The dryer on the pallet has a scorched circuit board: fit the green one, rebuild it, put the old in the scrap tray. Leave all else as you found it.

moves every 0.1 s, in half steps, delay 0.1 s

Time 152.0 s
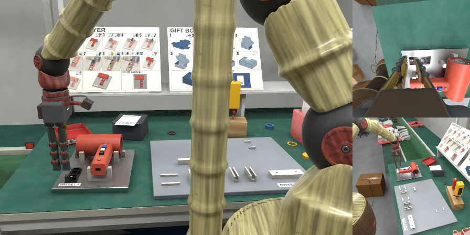C519 R425597442500600500494500600024e497470390

hold
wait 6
R500508498500498500500
R500522498
R500530498
R500528498
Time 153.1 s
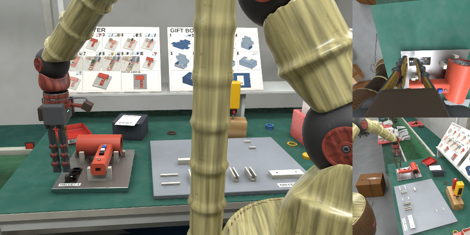C519 R425600442500600500493500600024e496472391

R503524496
R503518496
hold
hold
R502496498500500500484
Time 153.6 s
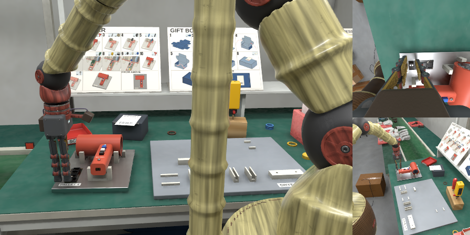C519 R424607442500600500493500600024e494475392

hold
hold
hold
hold
hold
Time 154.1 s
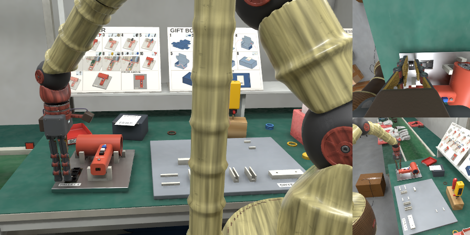C519 R424607442500600500493501600016e494475393

hold
hold
hold
hold
R500480498
R500462498
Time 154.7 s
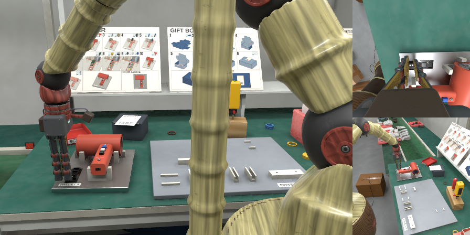C519 R424606442500600499493501600013e494475393

R502442498
R505430497
R504426501
R507430507
R517444521
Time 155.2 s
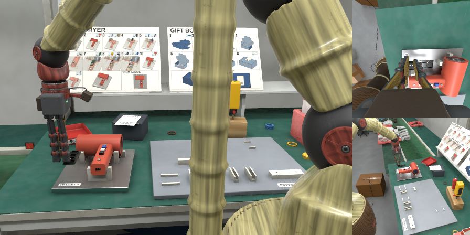C519 R425591443500600500493500600013e498468390

R529454537500496500500
R544466557500492500500
R554476572500488500500
R561488582500486500500
R562494586502488498500
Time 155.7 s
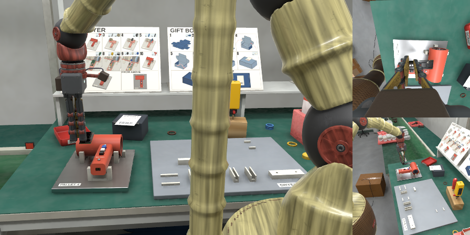C519 R435582457500600499486501599013e504464394

R564496586502488498500
R563496584502488500500
R563496582502488500500
R565496584502488498500
R565496584502488498500
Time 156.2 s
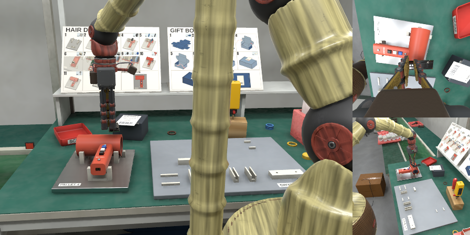C519 R450582478500600499476501597013e511467405

R565498584502488500500
R563496584502488500500
R563494584502490500500
R565496584502490500500
R565496584502488500500
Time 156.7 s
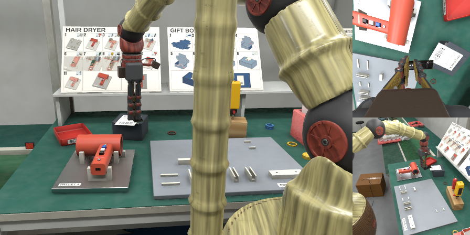C519 R468582504500600499465501594013e518474418

R565498584502488498500
R563496584502488498500
R561498582502488500500
R560498577502490500500
R553496566502490500500
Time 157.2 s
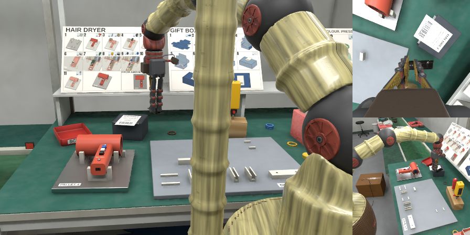C519 R485582527500600499454501589013e525486432

R543496555502492500500
R529496537502494500500
R521496521
R511494508
hold
